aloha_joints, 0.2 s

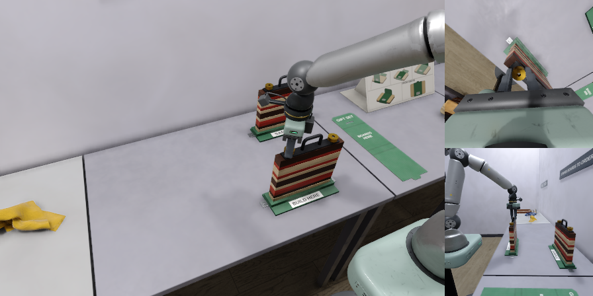R joints -42 12 -11 113 3 55 158, 407 229 225, 0 0 -100, 78 -63 0, 27. Torso joints 508. Camera -69 631 777, 68 -28 -68, -39 -92 -1
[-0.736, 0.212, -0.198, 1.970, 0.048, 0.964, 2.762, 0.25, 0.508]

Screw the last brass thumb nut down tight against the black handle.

[-0.736, 0.212, -0.199, 1.970, 0.049, 0.964, 2.768, 0.00, 0.508]
